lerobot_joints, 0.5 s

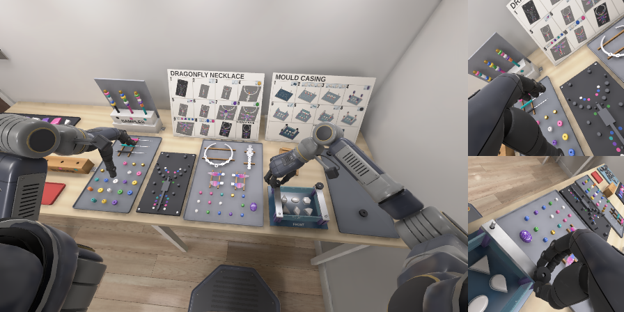R joints 45 56 -79 81 91 -84 -76, 441 -123 85, 0 0 -100, -30 95 0, 19, tips 15 30 124, 24 64 125, 6 65 125, -10 40 59, -21 39 53. L joints 89 53 -62 119 58 -92 9, 403 368 230, 0 0 -100, -100 0 0, 96, tips 15 12 123, 21 -106 124, 4 -106 125, -13 -107 122, -28 -104 102. Torso joints 661. Base. Camera 107 7 664, 60 5 -80, 9 -100 0
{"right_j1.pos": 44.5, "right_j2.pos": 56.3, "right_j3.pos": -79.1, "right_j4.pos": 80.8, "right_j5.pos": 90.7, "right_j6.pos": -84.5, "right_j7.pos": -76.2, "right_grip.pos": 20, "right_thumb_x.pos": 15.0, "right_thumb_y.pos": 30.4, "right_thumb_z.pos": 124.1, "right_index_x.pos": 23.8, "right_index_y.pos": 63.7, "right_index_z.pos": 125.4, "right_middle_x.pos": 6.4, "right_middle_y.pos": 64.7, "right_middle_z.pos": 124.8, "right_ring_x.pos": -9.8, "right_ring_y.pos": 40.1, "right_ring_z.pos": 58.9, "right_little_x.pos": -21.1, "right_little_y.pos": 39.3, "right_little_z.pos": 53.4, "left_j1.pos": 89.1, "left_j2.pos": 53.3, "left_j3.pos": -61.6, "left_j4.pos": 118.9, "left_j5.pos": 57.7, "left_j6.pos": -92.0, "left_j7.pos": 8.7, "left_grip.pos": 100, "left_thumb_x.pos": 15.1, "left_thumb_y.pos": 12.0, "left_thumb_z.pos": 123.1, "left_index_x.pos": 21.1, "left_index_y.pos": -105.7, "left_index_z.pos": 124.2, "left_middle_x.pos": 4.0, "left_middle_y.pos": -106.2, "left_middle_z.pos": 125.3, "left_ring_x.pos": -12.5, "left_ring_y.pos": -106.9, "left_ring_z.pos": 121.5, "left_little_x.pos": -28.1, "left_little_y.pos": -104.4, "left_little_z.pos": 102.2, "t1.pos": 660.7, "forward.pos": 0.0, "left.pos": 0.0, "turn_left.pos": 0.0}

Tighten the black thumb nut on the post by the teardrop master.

{"right_j1.pos": 64.1, "right_j2.pos": 41.0, "right_j3.pos": -88.3, "right_j4.pos": 107.3, "right_j5.pos": 48.9, "right_j6.pos": -67.7, "right_j7.pos": -10.2, "right_grip.pos": 4, "right_thumb_x.pos": 16.0, "right_thumb_y.pos": 43.0, "right_thumb_z.pos": 120.4, "right_index_x.pos": 22.5, "right_index_y.pos": 57.2, "right_index_z.pos": 123.5, "right_middle_x.pos": 6.2, "right_middle_y.pos": 59.1, "right_middle_z.pos": 122.9, "right_ring_x.pos": -9.7, "right_ring_y.pos": 41.5, "right_ring_z.pos": 56.1, "right_little_x.pos": -21.1, "right_little_y.pos": 40.2, "right_little_z.pos": 51.7, "left_j1.pos": 88.9, "left_j2.pos": 53.3, "left_j3.pos": -61.6, "left_j4.pos": 118.7, "left_j5.pos": 57.6, "left_j6.pos": -92.0, "left_j7.pos": 8.7, "left_grip.pos": 100, "left_thumb_x.pos": 15.1, "left_thumb_y.pos": 12.0, "left_thumb_z.pos": 123.1, "left_index_x.pos": 21.1, "left_index_y.pos": -105.7, "left_index_z.pos": 124.2, "left_middle_x.pos": 4.0, "left_middle_y.pos": -106.2, "left_middle_z.pos": 125.3, "left_ring_x.pos": -12.5, "left_ring_y.pos": -106.9, "left_ring_z.pos": 121.5, "left_little_x.pos": -28.1, "left_little_y.pos": -104.4, "left_little_z.pos": 102.2, "t1.pos": 660.9, "forward.pos": 0.0, "left.pos": 0.0, "turn_left.pos": 0.0}
